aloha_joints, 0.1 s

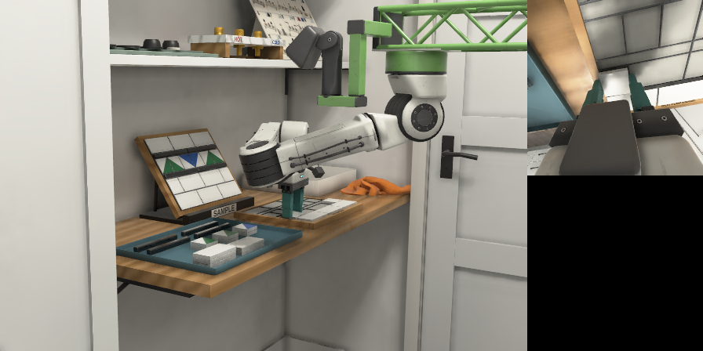R joints -47 72 88 114 -72 -94 -69, 724 -87 38, 7 -6 -100, 7 -100 6, 48. Torso joints 394. Base. Camera -283 1457 438, 58 -80 -16, -81 -58 1
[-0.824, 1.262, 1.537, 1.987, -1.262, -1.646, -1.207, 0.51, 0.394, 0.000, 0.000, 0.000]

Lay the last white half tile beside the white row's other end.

[-0.781, 1.271, 1.543, 1.932, -1.292, -1.684, -1.203, 0.40, 0.394, 0.000, 0.000, 0.001]
